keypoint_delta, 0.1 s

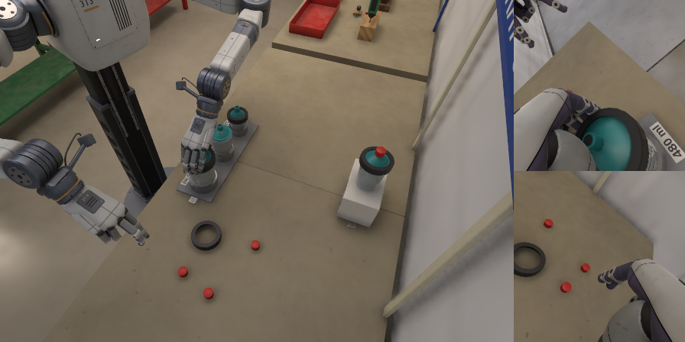R -309 637 345, 0 100 0, 92 0 -40, 96, tips 15 -10 124, 24 104 125, 6 105 126, -9 40 66, -21 39 59. L -176 698 612, 1 100 0, 48 0 88, 93, tips 16 9 124, 21 -100 126, 3 -97 125, -13 -92 122, -27 -95 107. Base. Camera 1731, 0 78 63, 100 1 0

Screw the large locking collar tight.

R501501498500500501500500501t500500500i500501500m500500500r500500500l500500500 L501509501520500465479500536t502453501i498524502m501518499r500502500l500500500 B500500500
